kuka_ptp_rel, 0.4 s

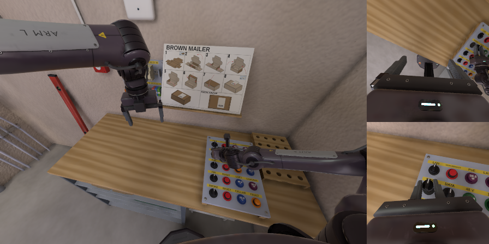R joints 72 72 -114 118 -7 -46 -76, 505 -278 122, 70 -3 -71, -5 -100 0, 28. L joints 132 13 -120 86 -75 42 157, 513 66 400, 0 0 -100, 0 -100 0, 110. Torso joints 868. Base. Camera 137 -16 733, 71 -13 -69, -18 -98 0

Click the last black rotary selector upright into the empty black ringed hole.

R: PTP_REL {A1 -0.32, A2 -0.42, A3 -0.20, A4 -0.25, A5 0.63, A6 -0.20, A7 -0.21}
R: GRIP(0.4)
